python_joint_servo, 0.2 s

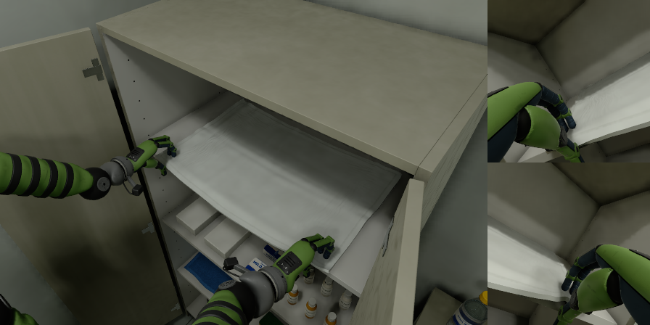R joints -47 4 -36 134 -139 43 135, 618 -251 1221, 60 -13 -79, 77 -16 62, 46, tips 15 10 146, 23 71 144, 6 71 144. L joints -89 19 -87 134 27 -32 -20, 618 258 1222, 60 13 -79, -77 -16 -61, 45, tips 15 -11 146, 23 -71 144, 6 -71 144. Torso joints 535. Camera 209 -428 1924, 54 50 -68, 66 -75 -3
right.servo_j([-0.828, 0.066, -0.635, 2.338, -2.424, 0.744, 2.356])
right.gripper.move(0.046)
right.move_thumb(0.015, 0.010, 0.146)
right.move_index(0.023, 0.071, 0.144)
right.move_middle(0.006, 0.071, 0.144)
left.servo_j([-1.559, 0.336, -1.526, 2.338, 0.463, -0.554, -0.353])
left.gripper.move(0.045)
left.move_thumb(0.015, -0.011, 0.146)
left.move_index(0.023, -0.071, 0.144)
left.move_middle(0.006, -0.071, 0.144)
torso.move(0.535)

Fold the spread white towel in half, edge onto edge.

right.servo_j([-0.829, 0.051, -0.633, 2.361, -2.427, 0.758, 2.357])
right.gripper.move(0.043)
right.move_thumb(0.015, 0.011, 0.147)
right.move_index(0.023, 0.070, 0.144)
right.move_middle(0.006, 0.070, 0.144)
left.servo_j([-1.595, 0.324, -1.553, 2.360, 0.471, -0.567, -0.367])
left.gripper.move(0.042)
left.move_thumb(0.015, -0.013, 0.146)
left.move_index(0.023, -0.069, 0.143)
left.move_middle(0.006, -0.070, 0.144)
